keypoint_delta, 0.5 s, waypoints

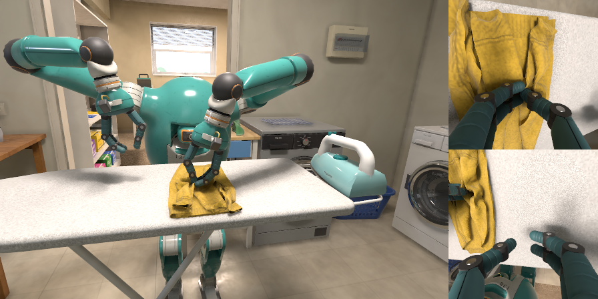R -250 180 647, 23 97 4, -96 23 -16, 20, tips 0 -19 145, 12 18 146, -12 18 146. L -65 247 585, -31 95 -5, -94 -32 -14, 0, tips 0 4 146, 12 -6 147, -12 -6 148. Camera 1165, 1 28 96, 100 -2 0

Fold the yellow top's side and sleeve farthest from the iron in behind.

R500500500504499500496501499t500499500i500500500m500501500 L501496500495499499504502500t500471481i500522488m500524487
